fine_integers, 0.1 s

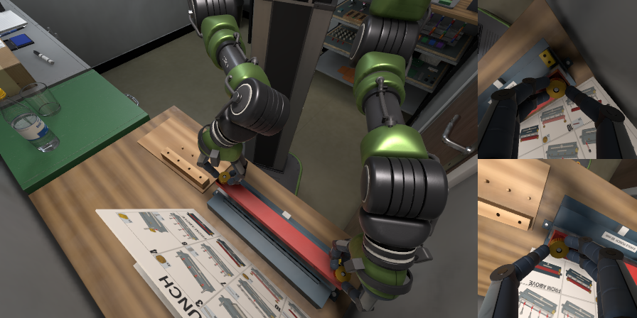R 469 -24 128, 0 2 -100, -12 99 2, 21, tips 0 -19 145, 12 18 146, -12 20 146. L 597 268 129, -3 -1 -100, 92 40 -3, 21, tips 0 20 145, 12 -19 147, -12 -18 147. Base. Camera 733 97 604, -55 -17 -82, -33 95 2
46870,-2412,12839,1856,-31356,-344,2135,0,-1929,14514,1152,1836,14632,-1151,1996,14649,59728,26838,12896,-17149,-26154,389,2064,0,1956,14539,1151,-1876,14660,-1152,-1761,14666,0,0,0

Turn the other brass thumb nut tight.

46967,-2354,12879,2402,-31305,-335,724,0,-1829,14514,1151,1736,14632,-1151,1896,14649,59698,26848,12903,-16804,-26375,408,689,0,1855,14539,1152,-1876,14760,-1151,-1761,14766,12,20,1
